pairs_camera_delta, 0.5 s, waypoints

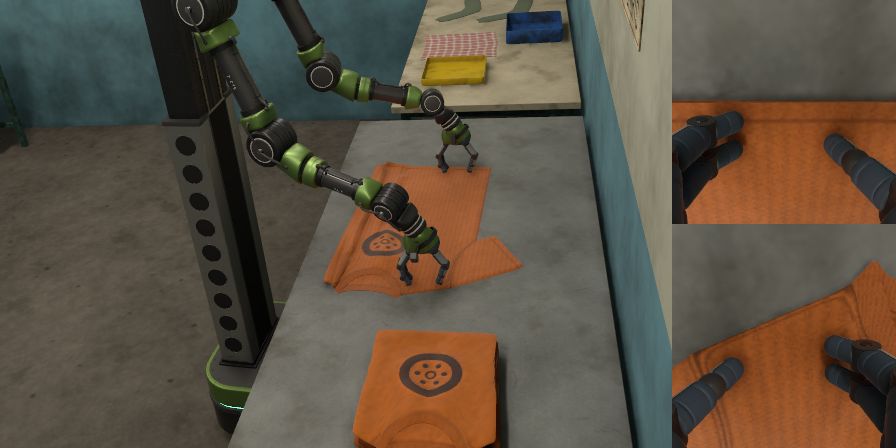R 225 139 1995, 11 85 52, -97 -3 26, 60, tips 0 -39 145, 12 38 147, -12 38 147. L 386 -180 2483, 11 85 52, 93 9 -35, 60, tips 0 39 146, 12 -38 147, -12 -38 146. Base. Camera 1202, -12 -85 -52

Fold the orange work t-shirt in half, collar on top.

R: position x=+1 y=+4 z=+2 grip=-1 thumb thumb_x=+0 thumb_y=+0 thumb_z=+0 index index_x=+0 index_y=+1 index_z=+0 middle middle_x=+0 middle_y=+0 middle_z=+0 | L: position x=+0 y=+4 z=+2 rotation rx=-0.1 ry=+0.0 rz=+0.0 grip=-1 thumb thumb_x=+0 thumb_y=+0 thumb_z=+0 index index_x=+0 index_y=+0 index_z=+0 middle middle_x=+0 middle_y=+0 middle_z=+0 | base forward=+0 left=+0 turn_left=+0.0
